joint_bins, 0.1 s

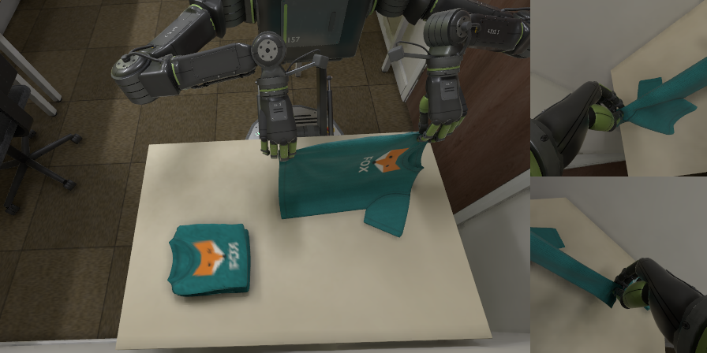R joints 91 39 -75 130 -122 96 -101, 431 -92 176, 10 1 -99, 99 9 10, 0, tips 17 47 121, 22 59 126, 5 55 124, -12 51 122, -28 53 110. L joints 75 63 -54 138 61 -99 70, 405 234 176, 8 2 -100, -99 -10 -8, 0, tips 15 -49 121, 23 -58 125, 4 -56 125, -12 -51 122, -27 -54 109. Torso joints 279. Base. Camera 790 -129 780, -44 -2 -90, 4 100 -4

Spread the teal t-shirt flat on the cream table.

132 127 132 129 133 131 130 0 128 128 128 128 128 128 128 128 128 128 128 128 128 128 128 133 127 131 127 133 124 126 1 128 128 128 128 128 128 128 128 128 128 128 128 128 128 128 128 128 128 128
